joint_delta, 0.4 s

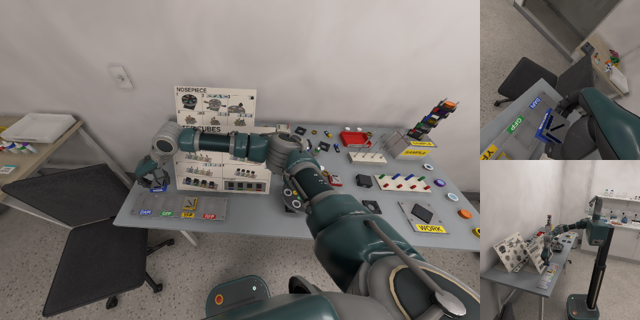R joints 69 11 -80 85 76 -58 -12, 497 194 169, 0 0 -100, 14 99 0, 46, tips 15 13 124, 24 74 125, 7 74 125, -10 43 55, -22 41 51. Torso joints 823. Base. Head -14 51. Camera 129 -20 679, 61 -15 -78, -24 -97 0

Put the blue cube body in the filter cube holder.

R494354445312463574538485t502526495i499486497m499487497r500500500l500500500 T499 B500500500
